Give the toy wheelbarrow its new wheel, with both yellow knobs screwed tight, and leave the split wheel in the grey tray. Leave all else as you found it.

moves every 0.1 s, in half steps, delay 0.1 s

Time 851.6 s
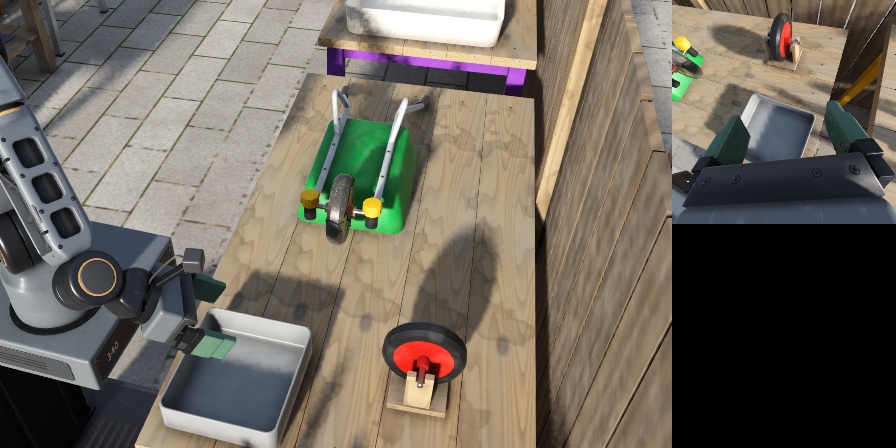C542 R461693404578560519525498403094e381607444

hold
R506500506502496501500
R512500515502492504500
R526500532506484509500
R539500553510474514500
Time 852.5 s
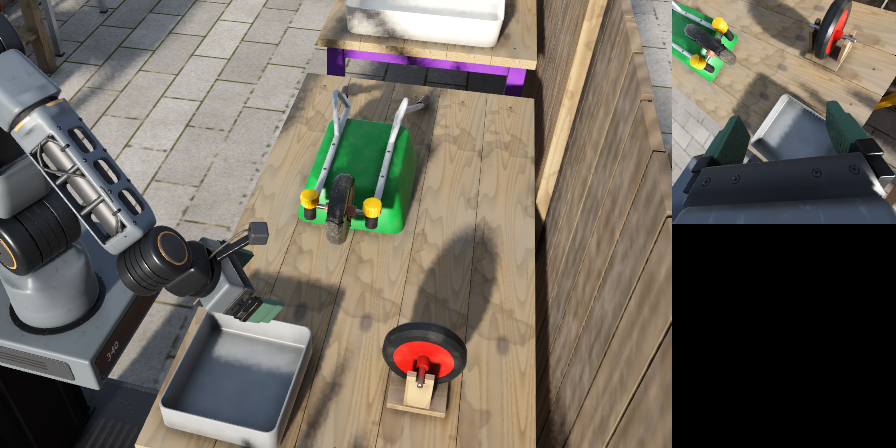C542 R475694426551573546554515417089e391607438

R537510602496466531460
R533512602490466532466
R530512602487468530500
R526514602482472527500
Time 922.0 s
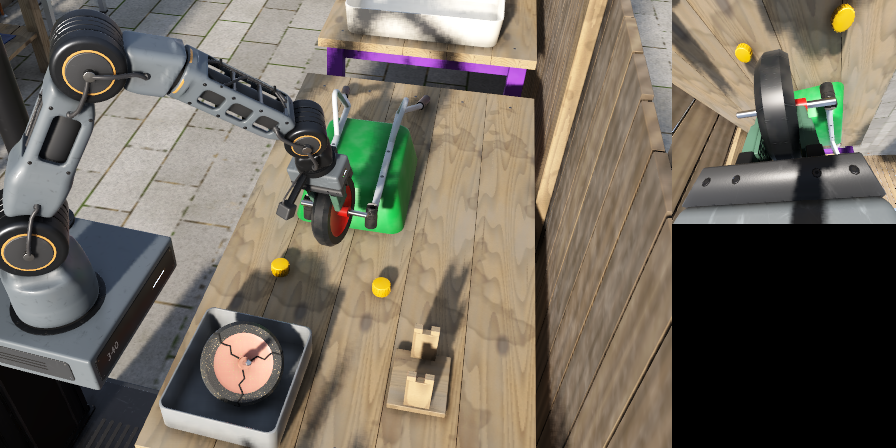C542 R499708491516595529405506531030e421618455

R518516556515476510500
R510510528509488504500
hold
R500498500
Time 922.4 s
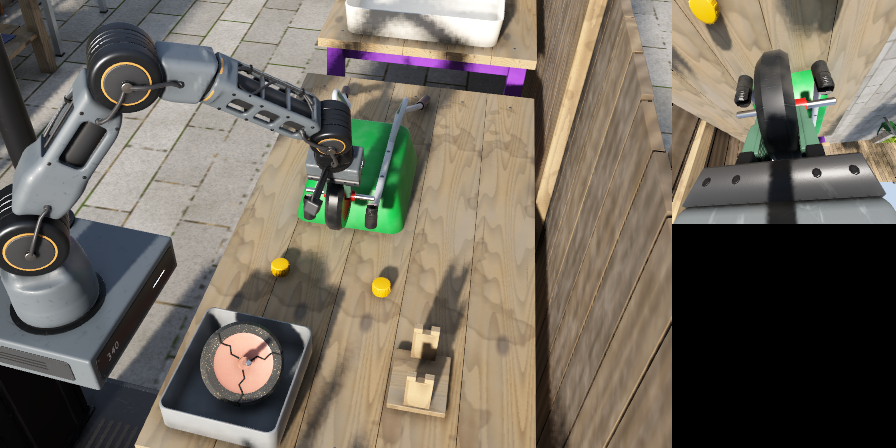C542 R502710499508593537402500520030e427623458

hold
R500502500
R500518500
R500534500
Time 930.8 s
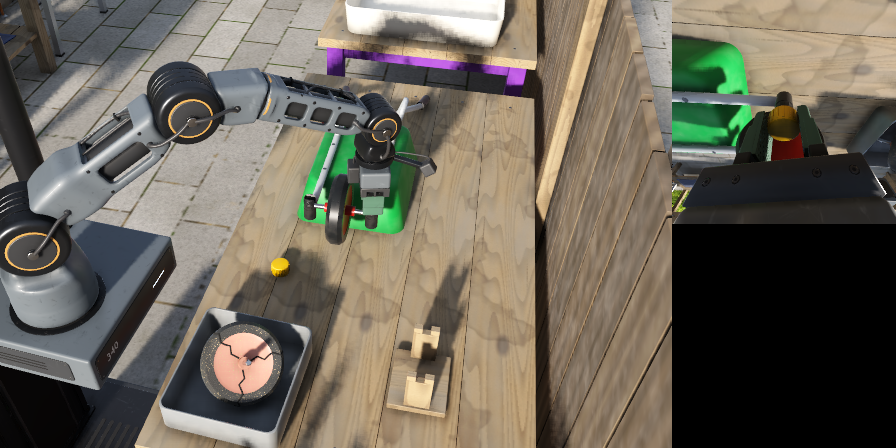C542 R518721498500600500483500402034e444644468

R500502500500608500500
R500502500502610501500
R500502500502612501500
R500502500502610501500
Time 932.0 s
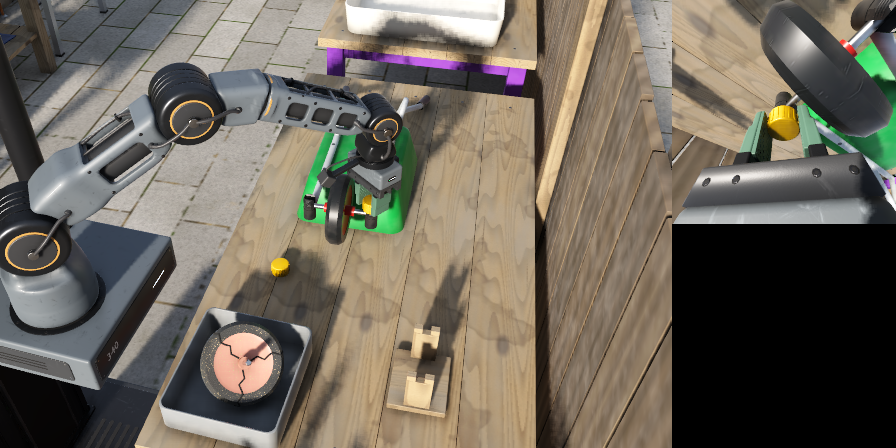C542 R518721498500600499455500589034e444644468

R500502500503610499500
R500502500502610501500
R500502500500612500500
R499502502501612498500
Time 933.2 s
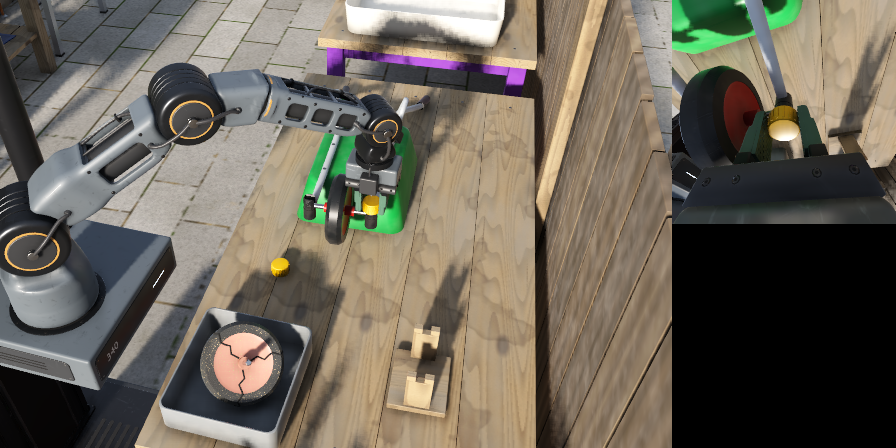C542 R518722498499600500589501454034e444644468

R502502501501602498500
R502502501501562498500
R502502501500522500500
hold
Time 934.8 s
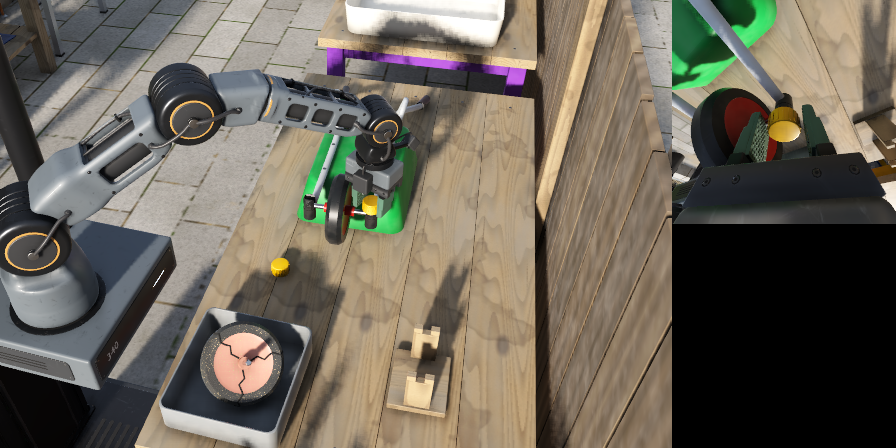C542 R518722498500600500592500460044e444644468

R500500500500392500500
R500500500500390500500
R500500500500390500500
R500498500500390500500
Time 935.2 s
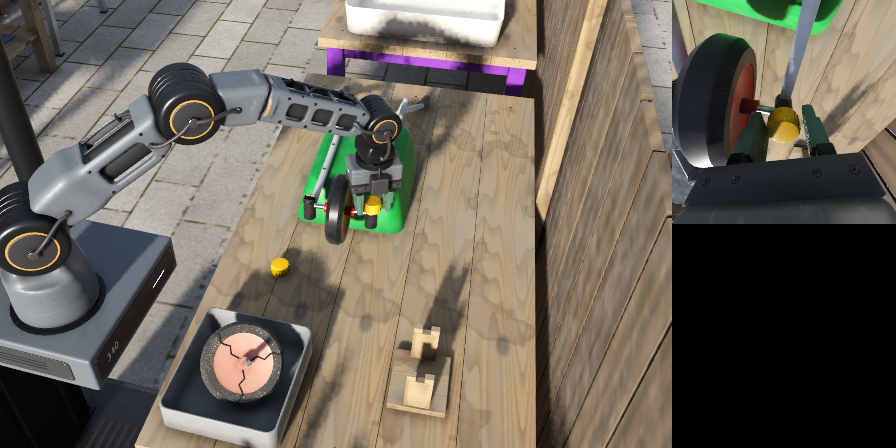C542 R518722498500600500592500540044e444644468

R500500500500388500500
R500500500500390500500
R498500499500390500500
R498500499500390500500
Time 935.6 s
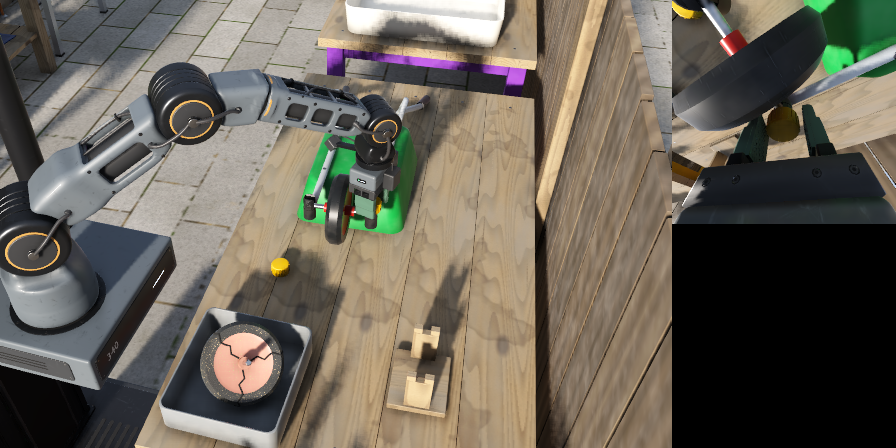C542 R518722498500600500531500595044e444644468

R501500498500390500500
R500500500500390500500
R500500500498392499500
R500498500498390499500
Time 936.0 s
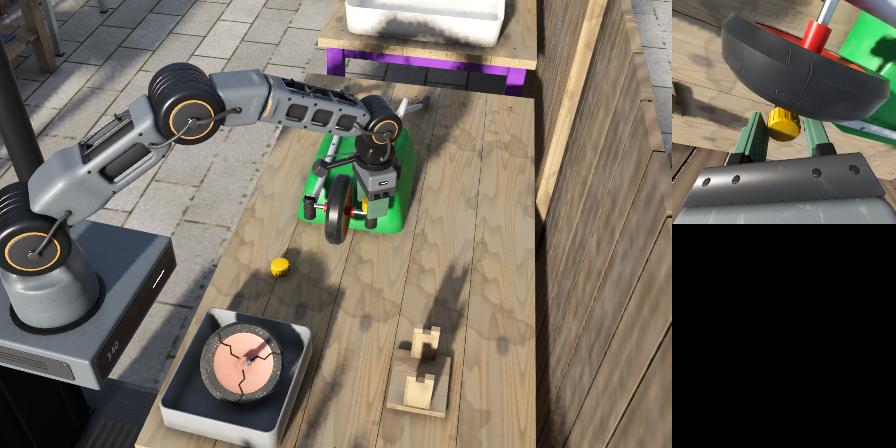C542 R518722498500600500451500587044e444644468

R500498500500388500500
R500500500500390500500
R500500500500390500500
R500500500500390500500
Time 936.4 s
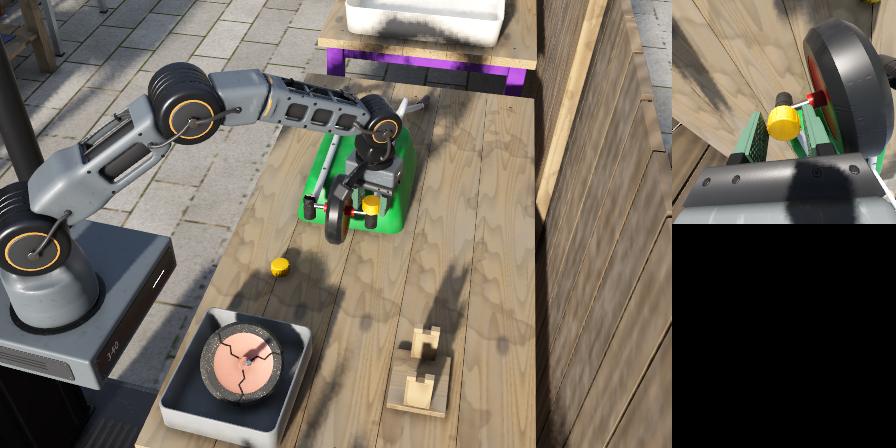C542 R518722498500600500402500521044e444644468

R500500500500390500500
R500500500498390499500
R500500500498390499500
R500498500500390500500
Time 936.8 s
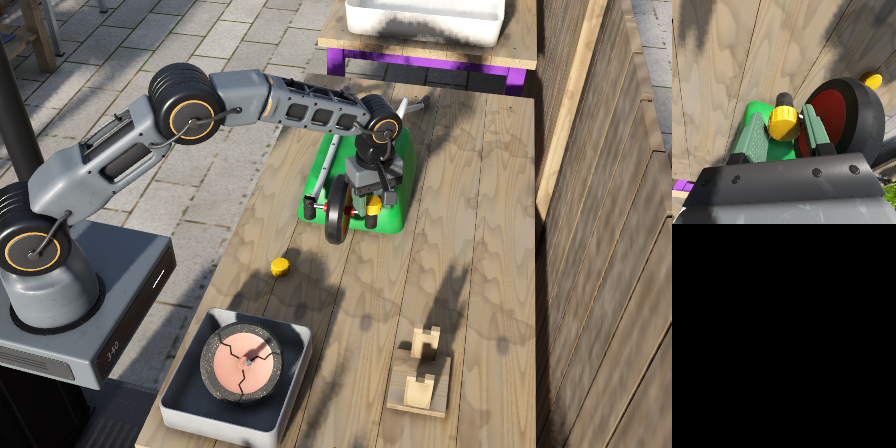C542 R518722498500600500419500442044e444644468

R500498500500390500500
R501500498500390500500
R500500500500390500500
R500500500500398500500
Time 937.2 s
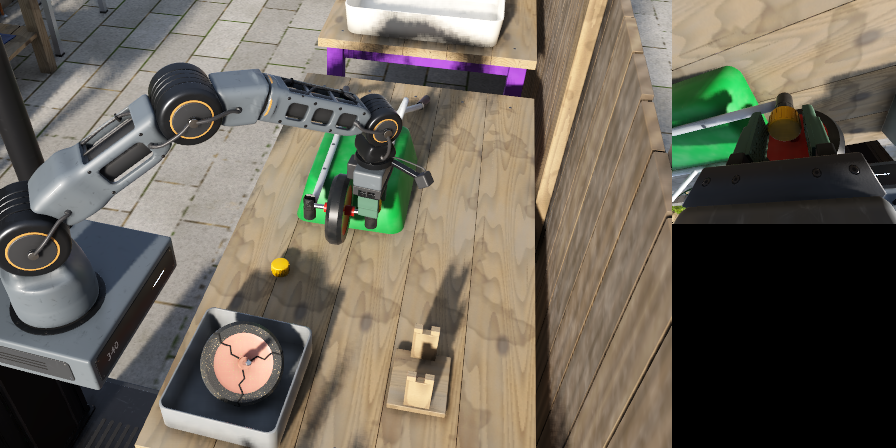C542 R518722498500600500489500401044e444644468

R500500500500436500500
R500500500500478500500
hold
R500500500501502498480
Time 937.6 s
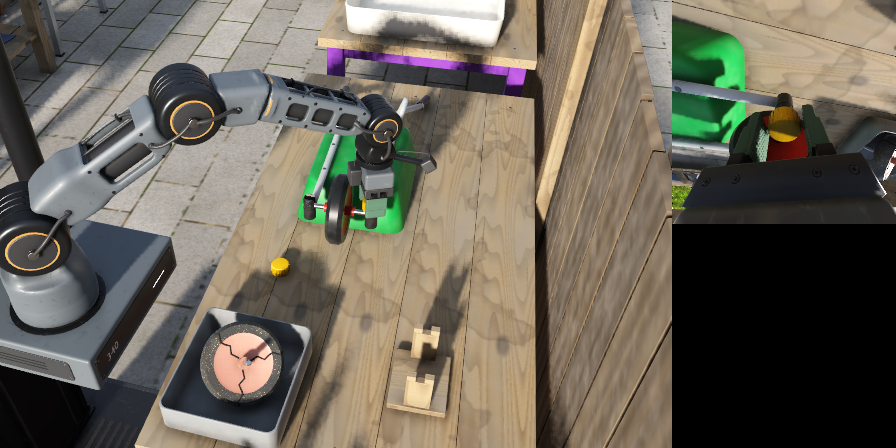C542 R518722498500600500518500402044e444644468

hold
R498498499500500500500
hold
hold
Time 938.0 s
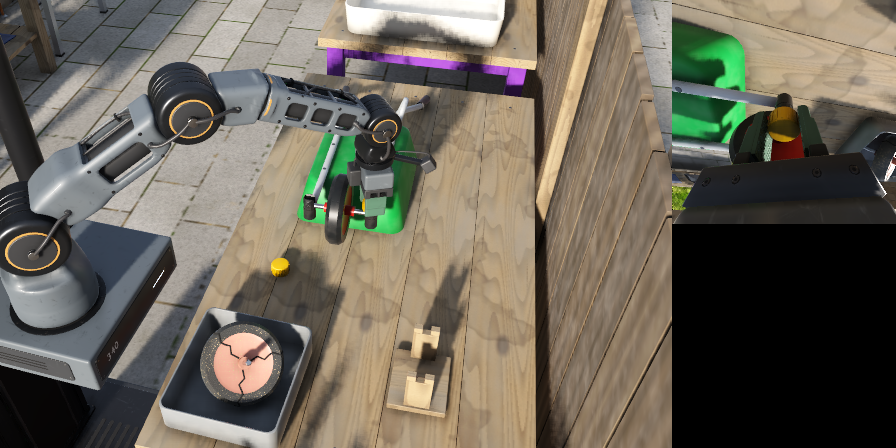C542 R518722498500600500517500402034e444644468

hold
R500500500500508500500
R500500500500546500500
R500500500502588501500
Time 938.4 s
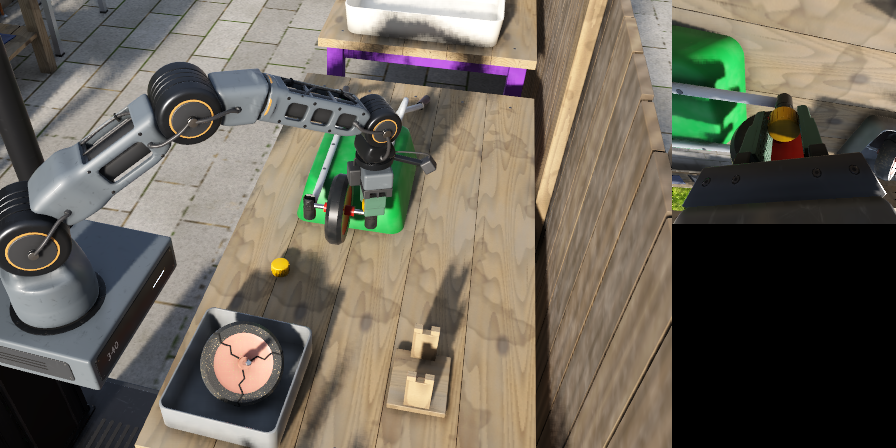C542 R518722498500600500503500400034e444644468

R500500500502608501500
R500500500502608501500
R500500500502610501500
R500500500502610501500
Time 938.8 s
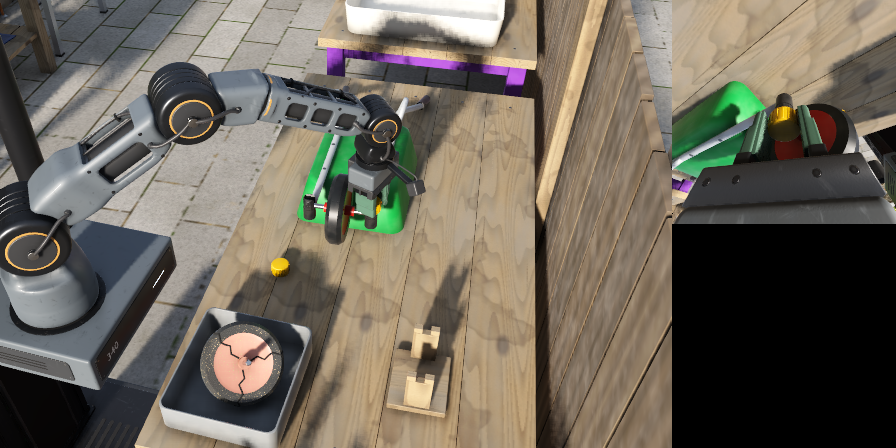C542 R518722498500600500429500430034e444644468

R499500502502610501500
R501500503502610501500
R501500503502612501500
R502500501501610498500
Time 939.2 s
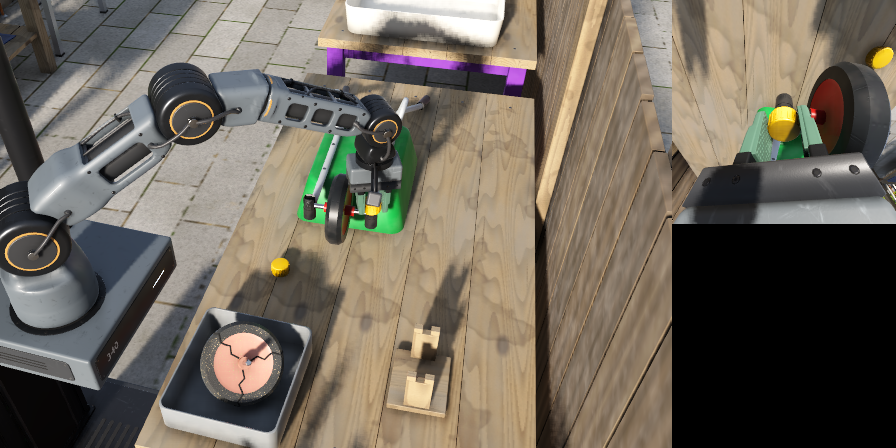C542 R518722498500600500400500506034e444644468

R502500501501610498500
R502500501503610499500
R500500500501610498500
R500500500500610500500
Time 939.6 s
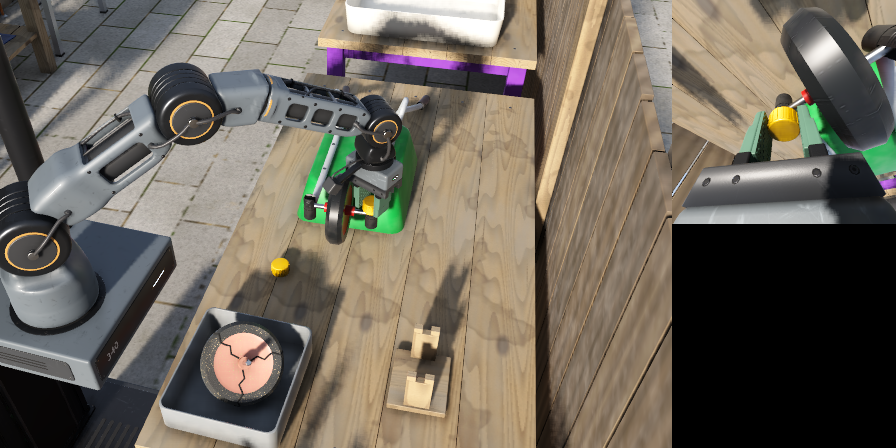C542 R518722498500600500438500578034e444644468

R502500501500610500500
R502500501500610500500
R500500500501608498500
R500500500501610498500
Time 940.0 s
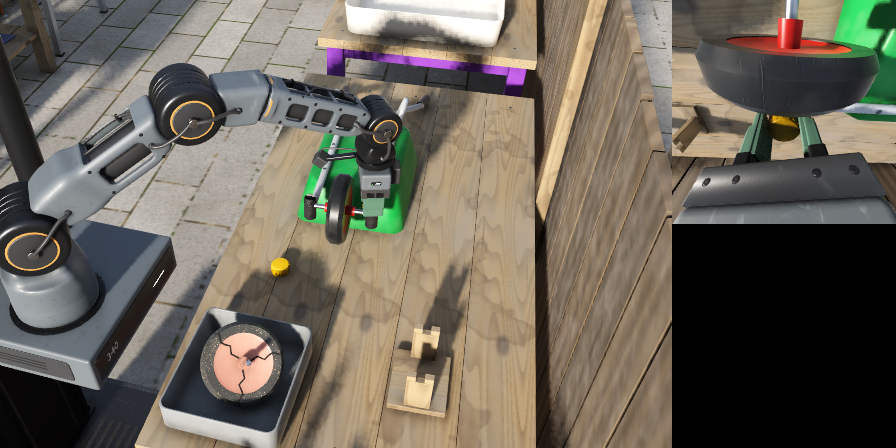C542 R518722498500600500516500599034e444644468

R500500500502612501500
R500500500502610501500
R500500500500608500500
R500500500500612500500
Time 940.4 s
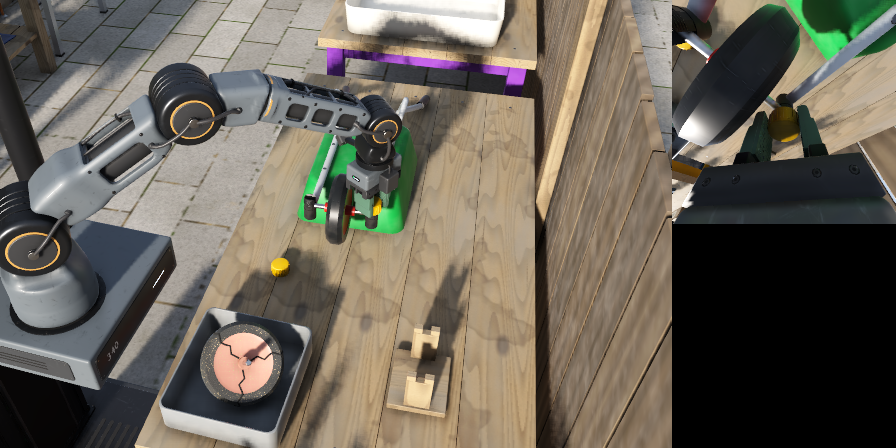C542 R518722499500600499584501555034e444644468

R498500499503612499500
R498500499501608498500
R501500498500610500500
R501500498500612500500
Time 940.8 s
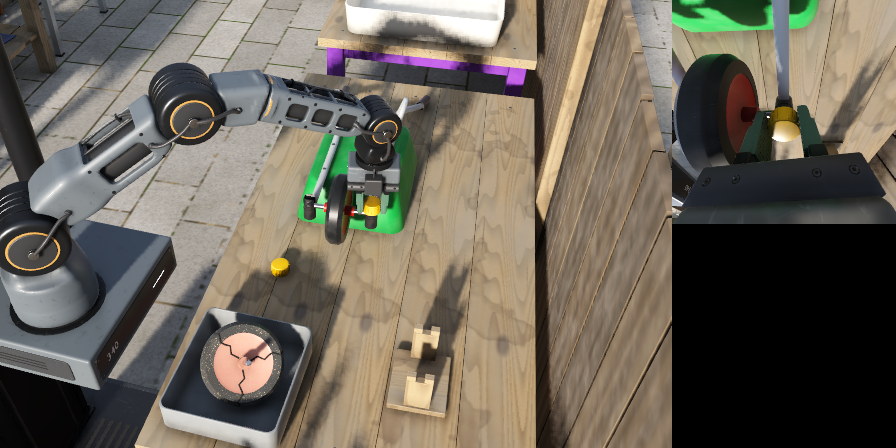C542 R518722498499600500596501473034e444644468

R501500498500610500500
R500500500500602500510
R500500500500562500500
R500500500500522500500
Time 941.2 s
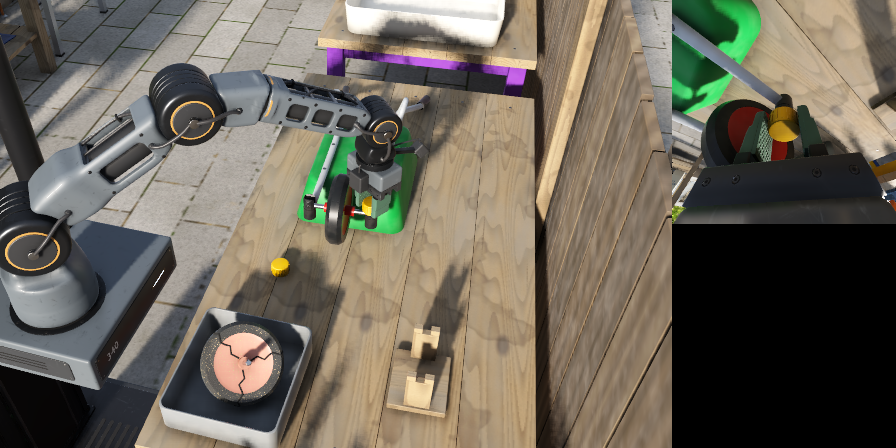C542 R518722498500600500558500418034e444644468

hold
hold
hold
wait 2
R498500499500454500500
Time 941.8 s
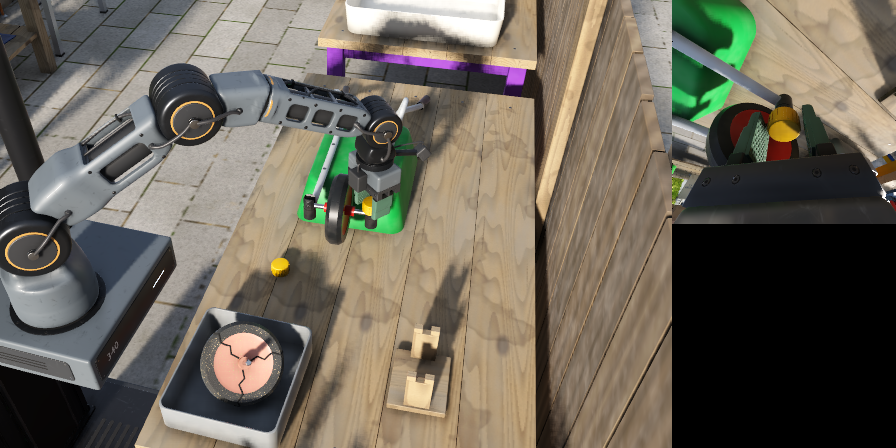C542 R518722498500600500557500418044e444644468

R498500499500408500500
R500498500500392500500
R500500500500390500500
R500500500500388500500
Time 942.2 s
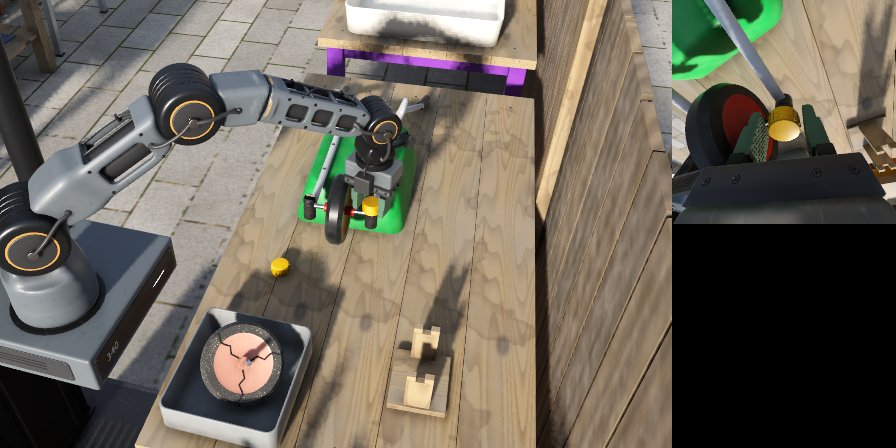C542 R518722498500600500595500469044e444644468

R500500500500390500500
R500500500500390500500
R500500500500390500500
R500500500500390500500
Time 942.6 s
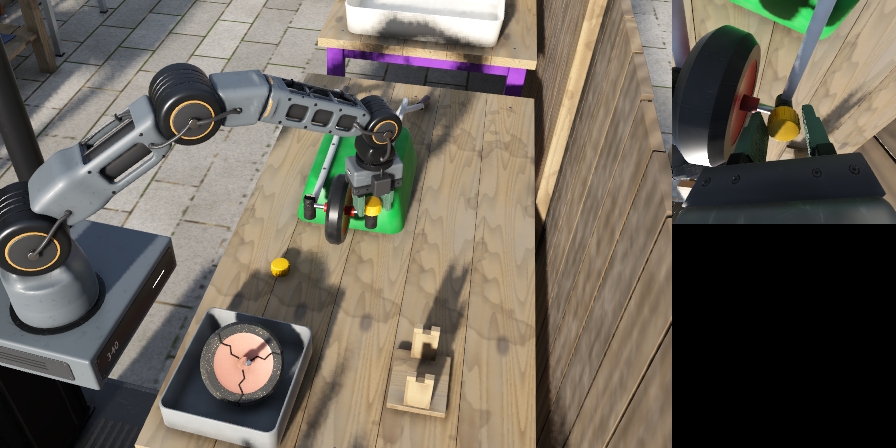C542 R518722498500600500586500550044e444644468

R500500500500392500500
R500500500500390500500
R500500500500390500500
R500500500500390500500
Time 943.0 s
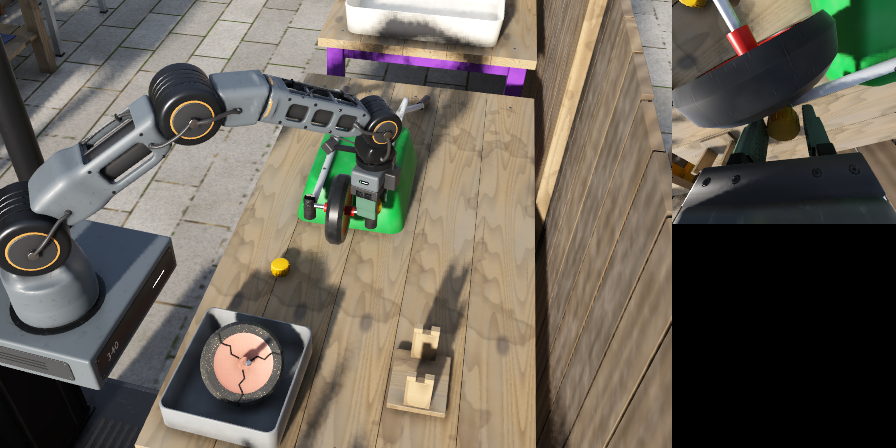C542 R518722498500600500521500598044e444644468

R501500498500390500500
R499500497500390500500
R498498499500390500500
R500498500500388500500
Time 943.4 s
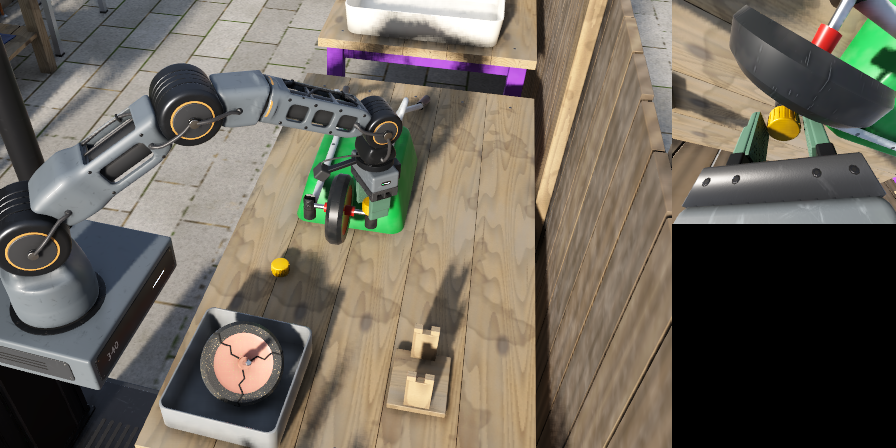C542 R518722498500600500442500581044e444644468

R500500500498390499500
R500502500498390499500
R500500500500390500500
R500500500500390500500
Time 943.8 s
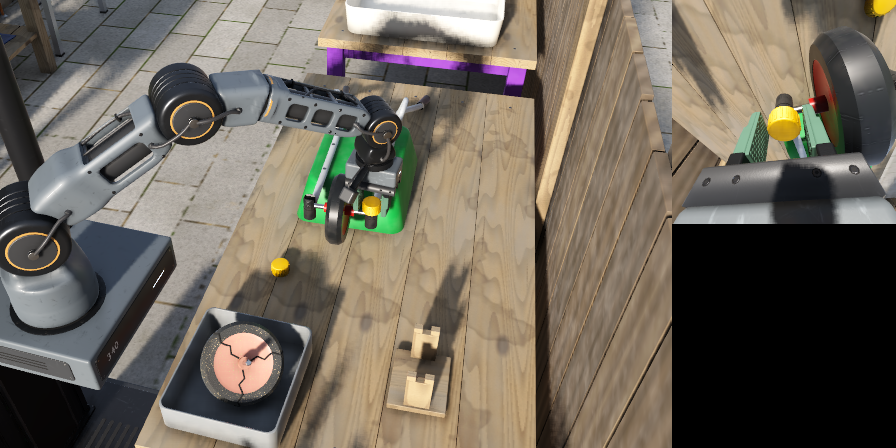C542 R518722498500600500401500511044e444644468

R500500500500390500500
R500498500500390500500
R500500500500390500500
R500500500500390500500
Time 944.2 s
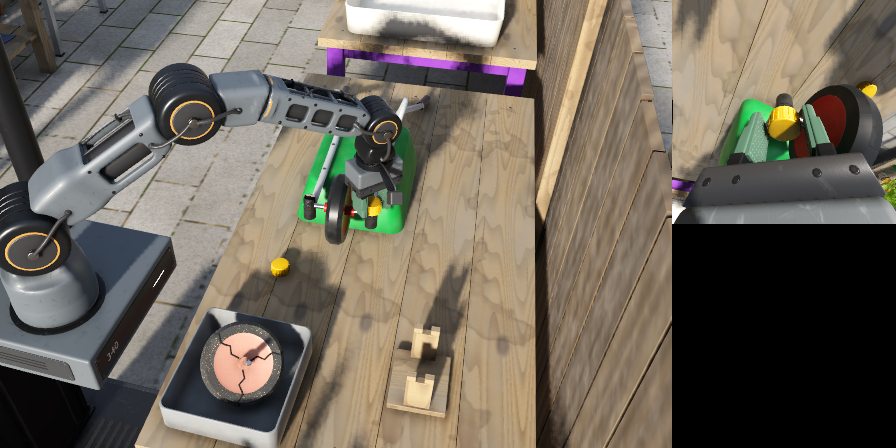C542 R518722498500600500425500434044e444644468

R500500500500390500500
R500500500500390500500
R500500500500396500500
R500498500500436500500
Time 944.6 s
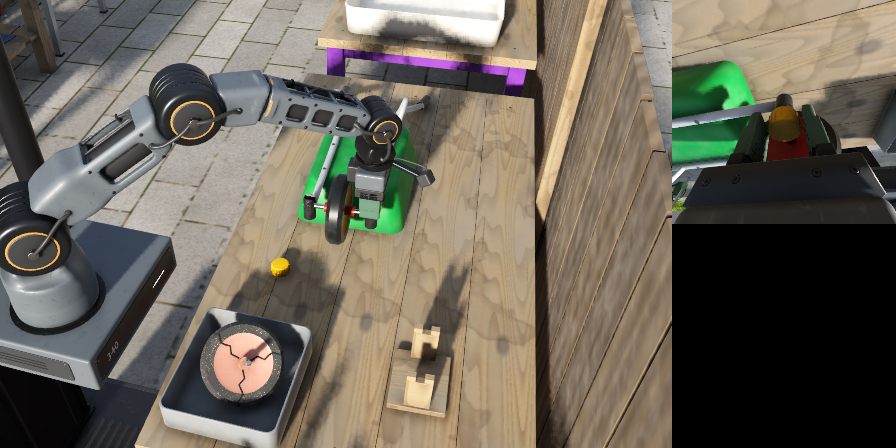C542 R518722498500600500498500400044e444644468

R500498500500478500500
hold
R500500500501500498480
hold
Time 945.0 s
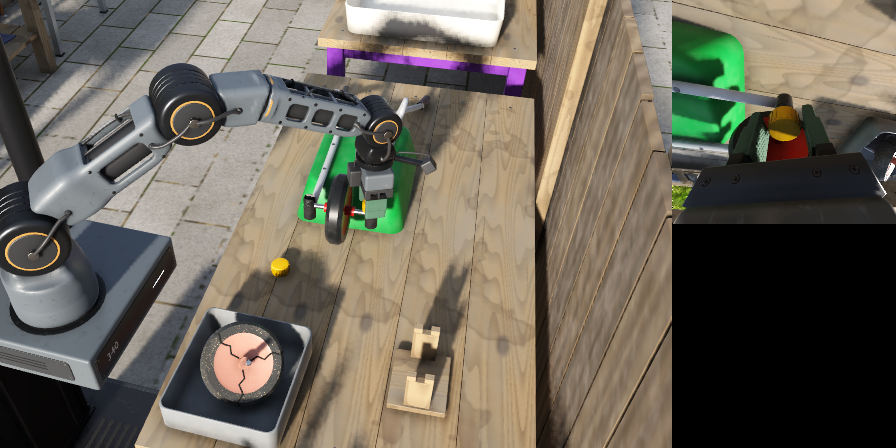C542 R518722498500600500517500402044e444644468

hold
hold
hold
hold
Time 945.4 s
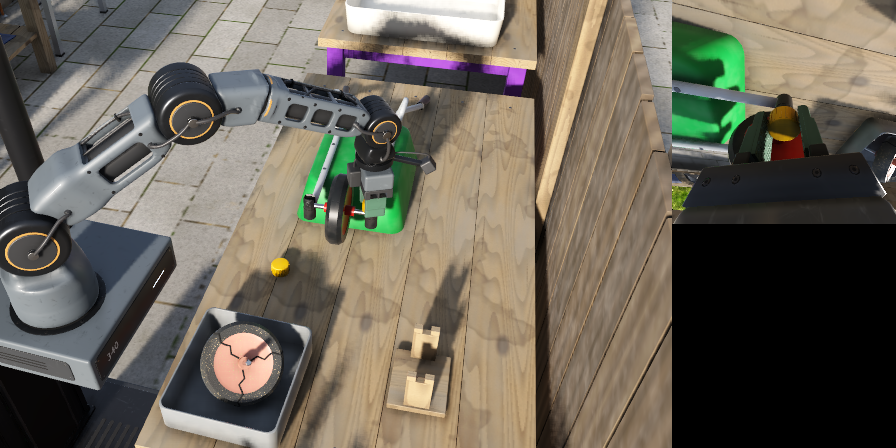C542 R518722498500600500517500402034e444644468

R500500500500508500500
R500500500500546500500
R500502500500588500500
R500502500502606501500
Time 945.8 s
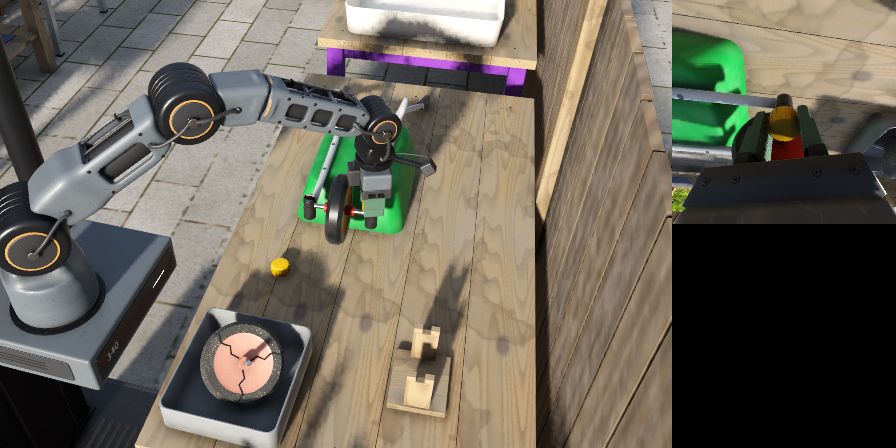C542 R518722498500600500493500400034e444644468

R500502500502608501500
R500502500502610501500
R500502500502612501500
R500502500502610501500
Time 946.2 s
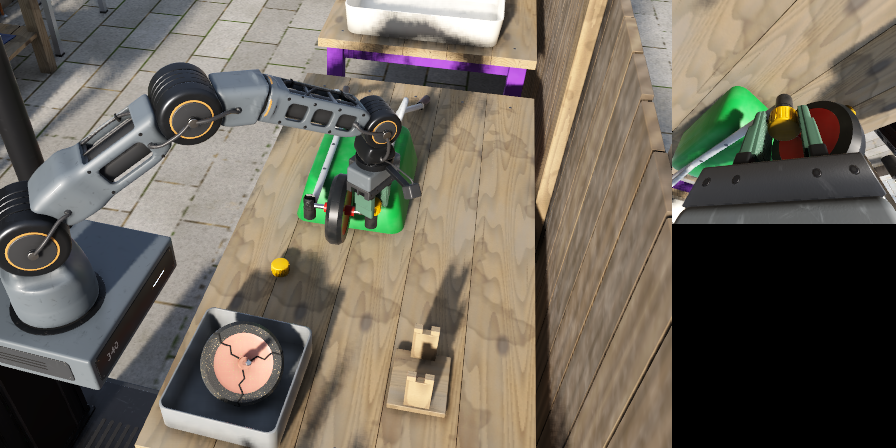C542 R518722498500600500422500438034e444644468

R500502500502610501500
R500502500502610501500
R500502500502610501500
R500502500500610500500
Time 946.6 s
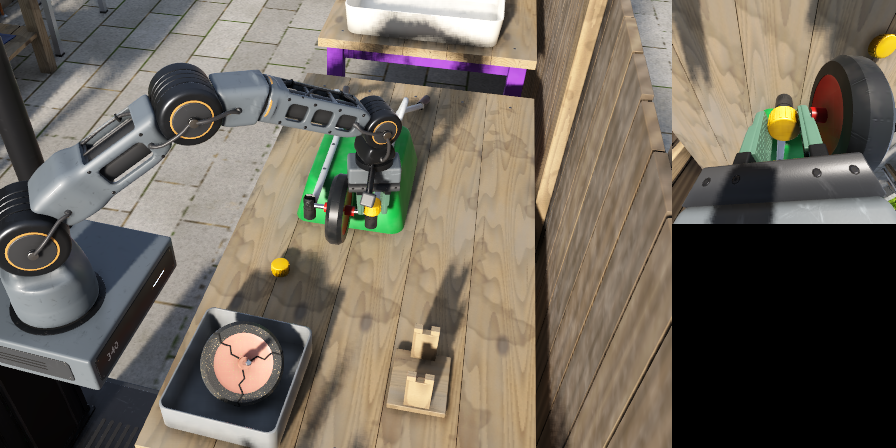C542 R518722498500600500401500516034e444644468

R502502501500610500500
R502502501502610501500
R502502501500610500500
R502502501500610500500
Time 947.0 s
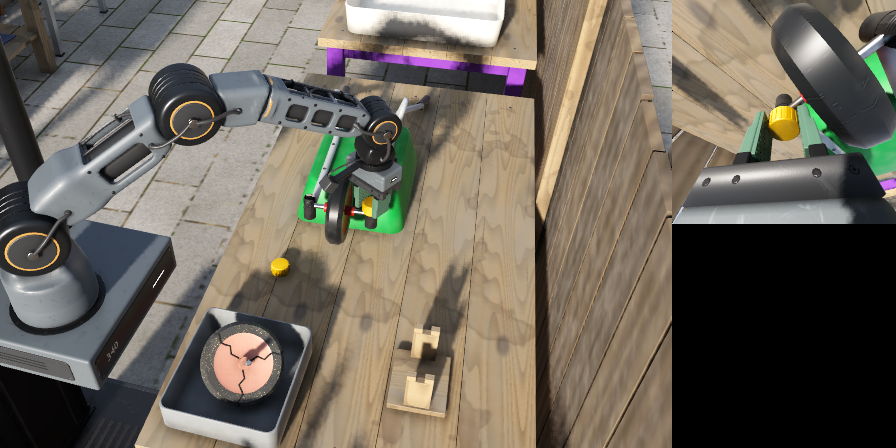C542 R518722498500600500446500584034e444644468

R502502501503610499500
R500502500501612498500
R500502500500610500500
R500502500502610501500
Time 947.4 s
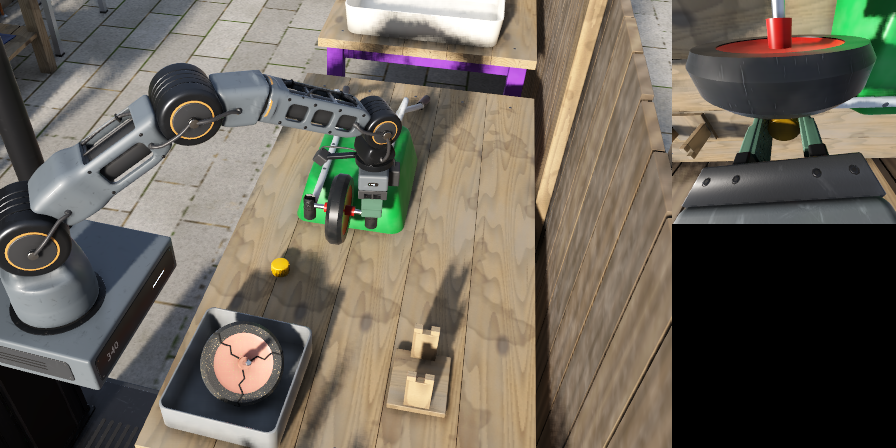C542 R518722498500600500527501596034e444644468

R500502500501610498500
R500502500501612498500
R500502500503612499500
R500502500501610498500
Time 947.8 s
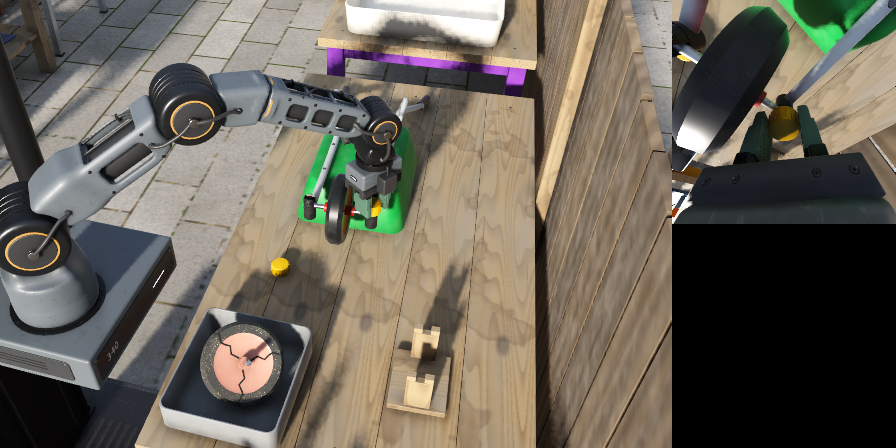C542 R518723498500600500589501545034e444644468

R500502500500610500500
R500502500501610498500
R500502500501612498500
R500502500500612500500
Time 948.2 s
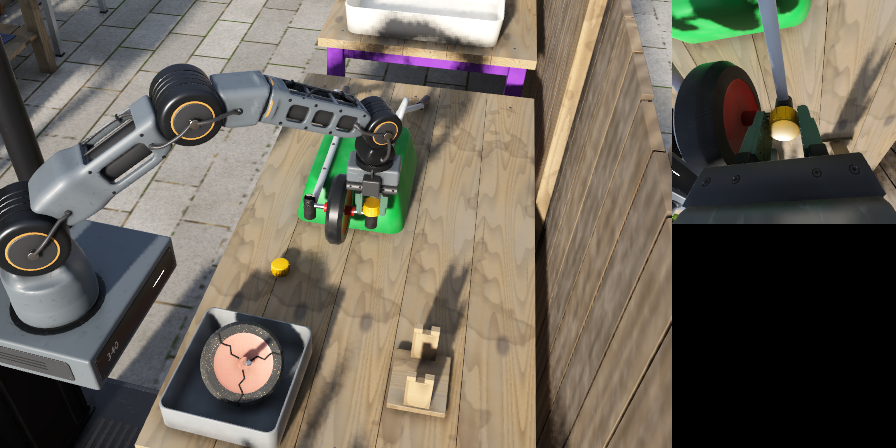C542 R518723498500600500593500464034e444644468

R500502500500602500510
R500500500500562500509
R500500500500524500500
hold
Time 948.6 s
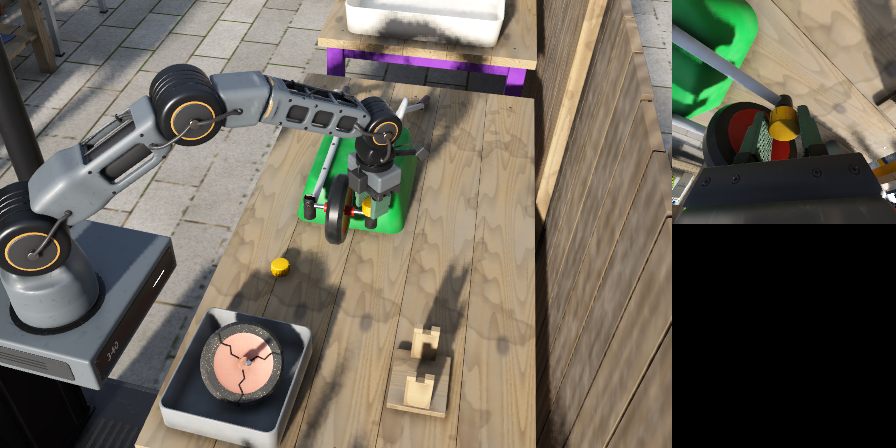C542 R518723498499600500557500418039e444645468

hold
hold
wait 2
R500500500500460500500
R500500500500420500500
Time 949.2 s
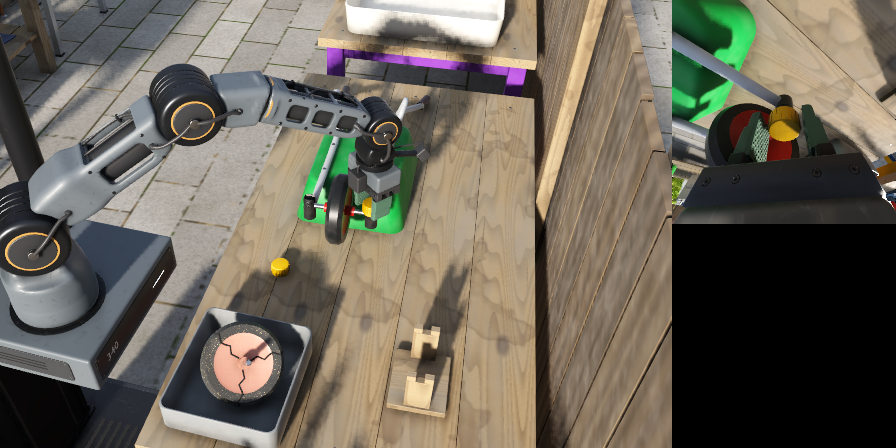C542 R518723498500600500559500420043e444645468

R500500500500404500500
R500500500501404498500
R500500500500406500500
R499500497500406500500
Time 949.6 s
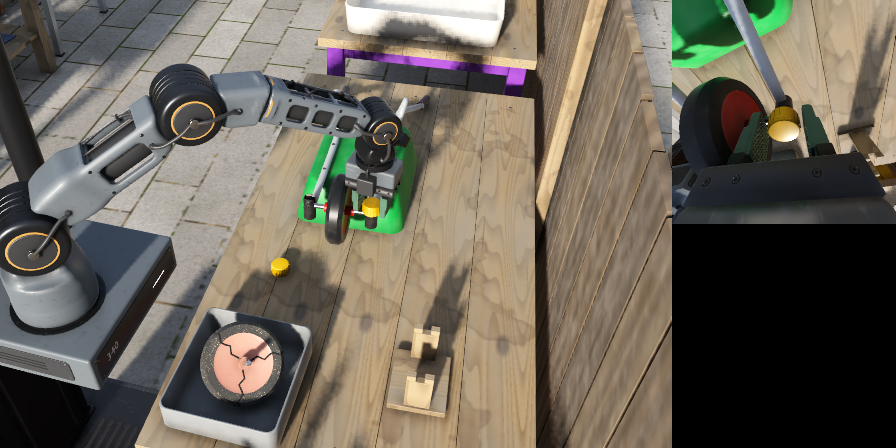C542 R518723499500600500598500478043e444644468

R500500500500404500500
R500500500500406500500
R500500500500406500500
R500500500500406500500
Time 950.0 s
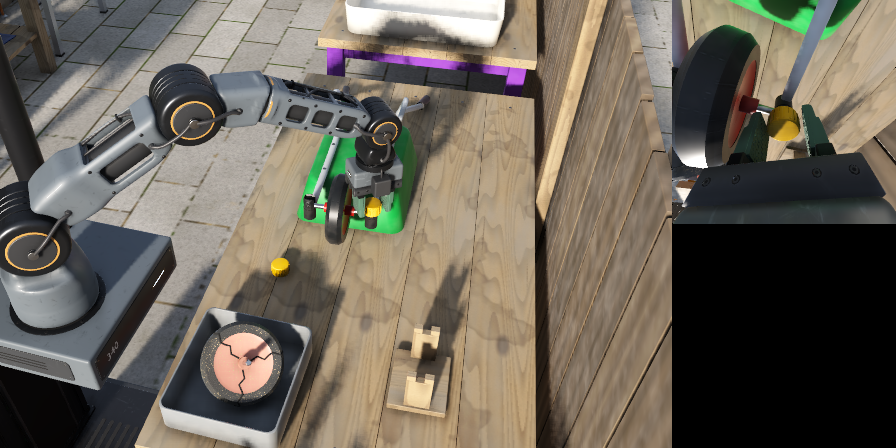C542 R518723498500600500588500548043e444644468

R500500500500404500500
R500500500500410500500
R498500499500446500500
R498498499500482500500
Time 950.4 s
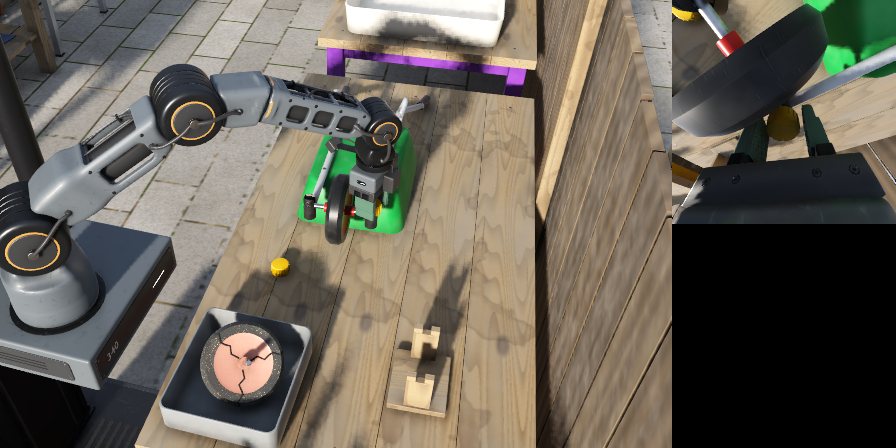C542 R518723498500600500540500592043e444644468

hold
R501500498500500500481
hold
R500500500
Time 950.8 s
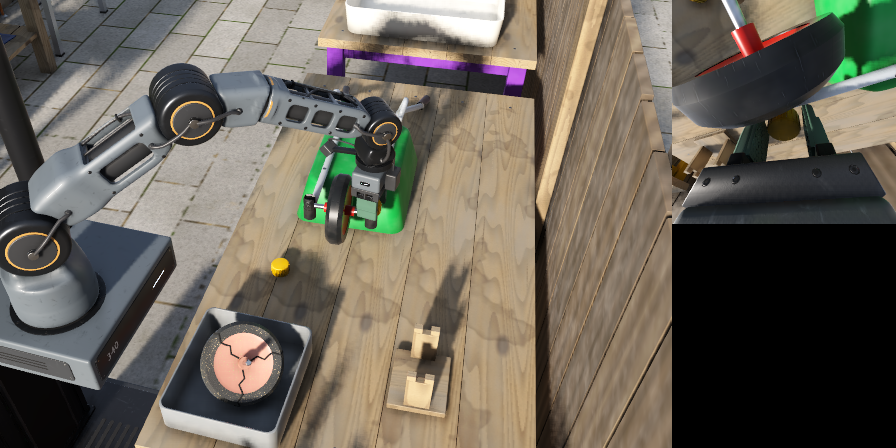C542 R518723498500600500536500593043e444644468

hold
hold
hold
R500500500500508500500
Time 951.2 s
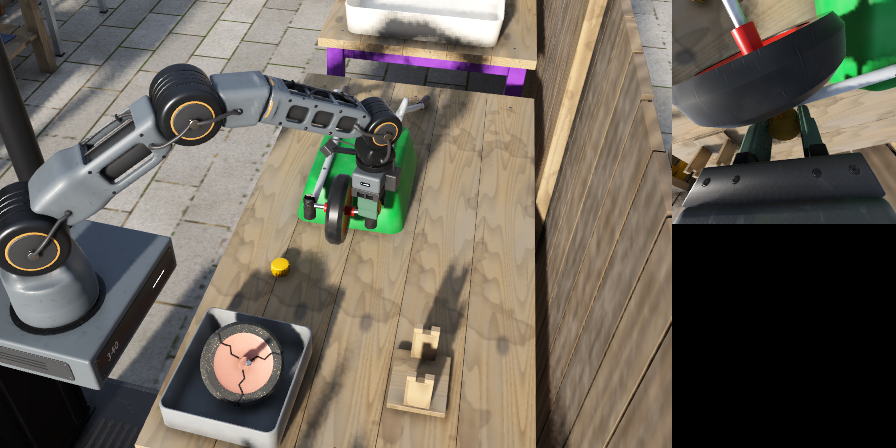C542 R518723498500600500537500593034e444644468

R500500500500544500500
R500500500500582500500
R500500500500600500500
R500500500500604500500
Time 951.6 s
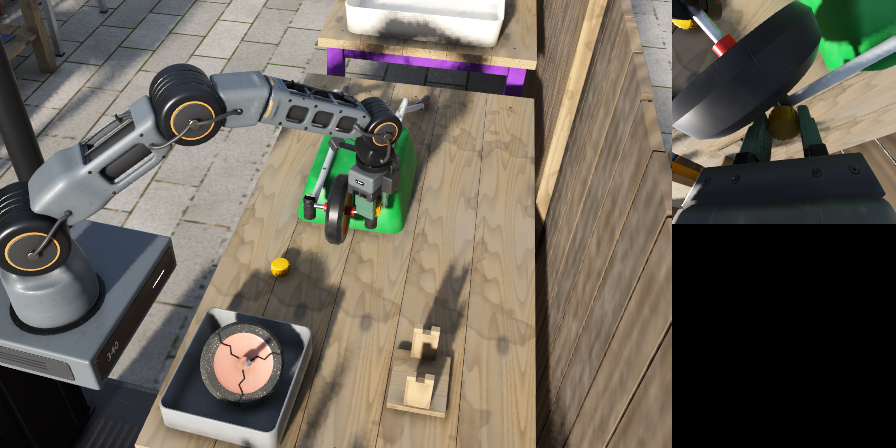C542 R518723498500600500571500570034e444644468

R500500500500604500500
R500500500500602500500
R500500500500604500500
R502500501500598500500
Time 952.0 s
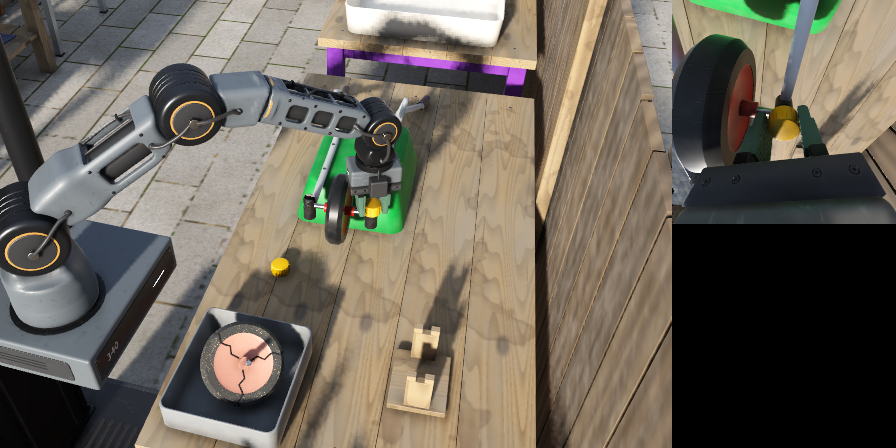C542 R518723498500600500600500499034e444644468

R502500501500564500500
hold
hold
hold
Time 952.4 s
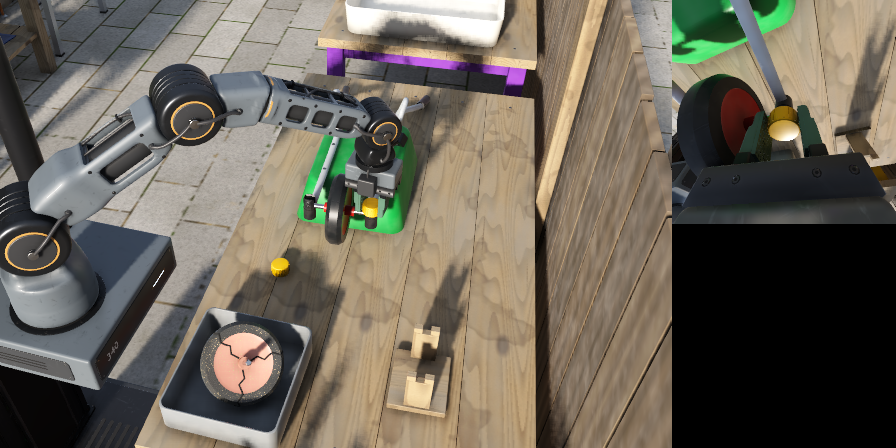C542 R518723498500600500594500465034e444645468

R500500500500524500500
R500500500500540500500
R500500500500532500500
hold
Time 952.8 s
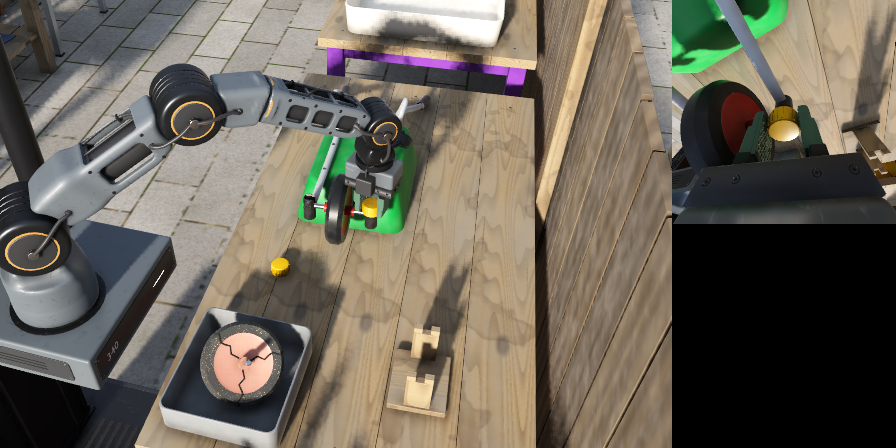C542 R518723498500600500587500450034e444645468

R500500500500506500500
hold
hold
R500500500500504500512
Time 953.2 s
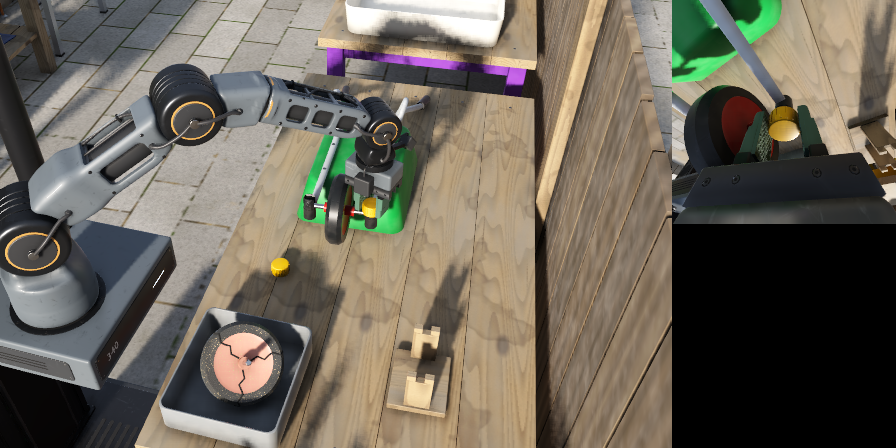C542 R518723498500600500585500448034e444645468

hold
hold
hold
hold
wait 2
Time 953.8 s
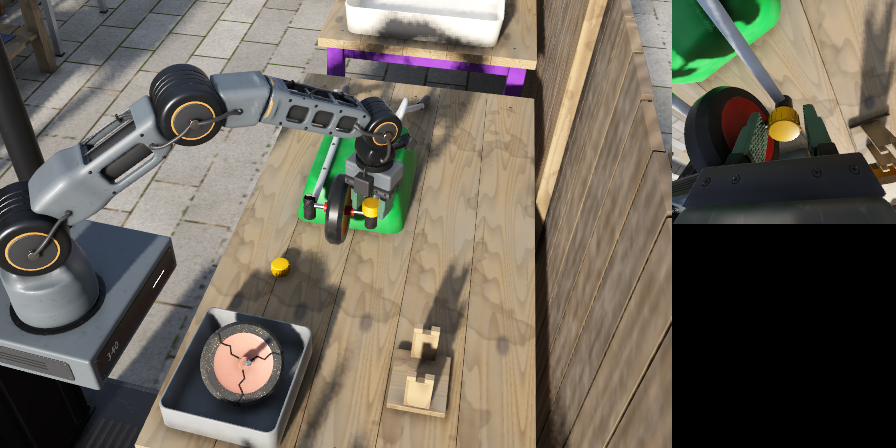C542 R518723498500600500585500447046e444645468

hold
R500476500
R499448497501498498506
R496424495503494495500
